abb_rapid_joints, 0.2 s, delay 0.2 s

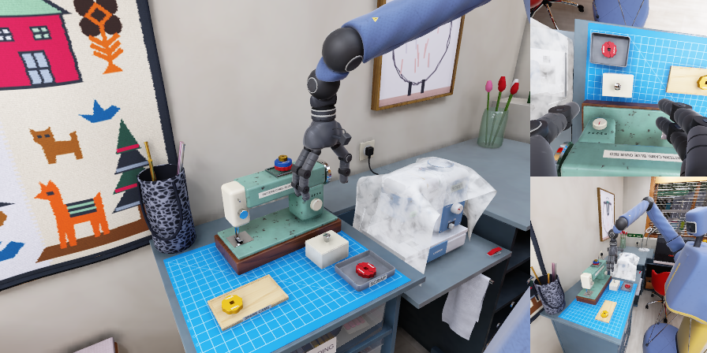R joints 140 11 -118 110 -58 40 94, 631 72 1068, 0 0 -100, -8 100 0, 119, tips 0 -72 177, 15 70 178, -15 71 178. Torso joints 538. Camera -26 539 1447, 84 -38 -40, -44 -90 -7
MoveAbsJ [139.7,11.5,-117.5,110.1,-57.9,40.0,93.7], vmax, fine, tool0;
g_MoveTo 119.4;
Set_thumb [0.0,-71.7,176.7];
Set_index [15.2,69.8,178.3];
Set_middle [-15.2,70.5,178.0];
Set_torso [537.7];

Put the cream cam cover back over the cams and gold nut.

MoveAbsJ [133.5,11.3,-119.0,114.6,-55.0,31.0,97.4], vmax, fine, tool0;
g_MoveTo 120.0;
Set_thumb [0.0,-72.0,176.7];
Set_index [15.2,70.6,178.2];
Set_middle [-15.2,70.9,177.9];
